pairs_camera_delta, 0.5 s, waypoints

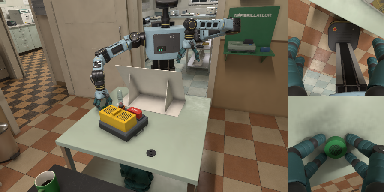R -257 74 1196, 5 88 47, -77 34 -55, 32, tips 19 -24 131, 19 24 131, -19 24 131, -19 -24 131. L 291 -241 1233, 5 88 47, -100 7 -2, 112, tips 19 66 131, 19 -66 131, -19 -66 131, -19 66 131. Base. Camera 632, -5 -88 -47

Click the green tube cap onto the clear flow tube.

R: position x=+0 y=+0 z=+0 rotation rx=-0.1 ry=-0.4 rz=+0.2 grip=-18 thumb thumb_x=+0 thumb_y=+10 thumb_z=-1 index index_x=+0 index_y=-7 index_z=+0 middle middle_x=+0 middle_y=-7 middle_z=+0 ring ring_x=+0 ring_y=+8 ring_z=+0 | L: position x=+0 y=+0 z=+0 rotation rx=-0.1 ry=+0.0 rz=+0.1 | base forward=+0 left=+0 turn_left=+0.0
